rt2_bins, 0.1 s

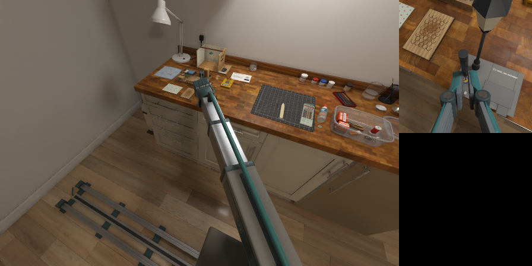R 760 536 78, 63 30 -72, 45 -89 1, 6. Camera 25 203 665, 59 27 -76, 42 -91 0

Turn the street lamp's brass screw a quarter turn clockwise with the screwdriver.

0 128 128 128 128 128 122 255
